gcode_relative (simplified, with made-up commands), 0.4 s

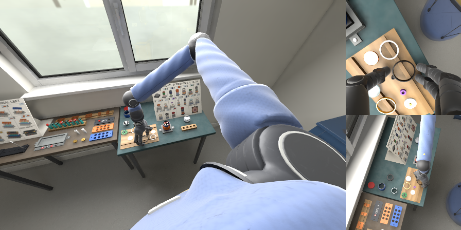R 626 -142 28, -1 1 -100, -57 82 1, 64, tips 0 -44 177, 15 42 178, -15 42 178. Head -35 46. Camera 123 -51 766, 57 -39 -72, -57 -82 0

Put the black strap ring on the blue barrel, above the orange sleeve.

G91 G1 X0.0 Y0.3 Z0.0 A0.0 B0.0 C0.0 S44.1
M100 (thumb) 0.0 4.4 -0.1
M100 (index) 0.0 -4.6 -0.1
M100 (middle) 0.0 -4.5 -0.2
